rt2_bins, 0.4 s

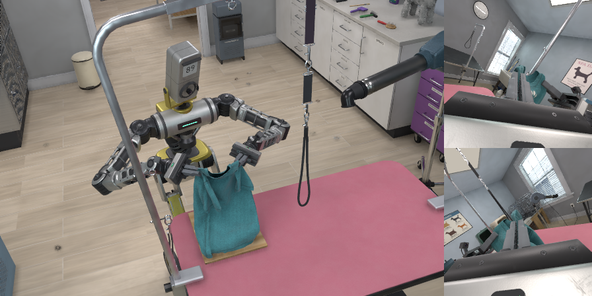R 580 -155 1221, 84 51 19, 54 -75 -38, 4. L 600 -4 1215, 67 -69 27, -74 -60 29, 4. Base. Camera 1774 -573 2189, -75 33 -57, 45 89 -8

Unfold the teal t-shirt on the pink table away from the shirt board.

0 99 133 104 134 135 135 255 99 134 105 125 132 123 243 128 128 128
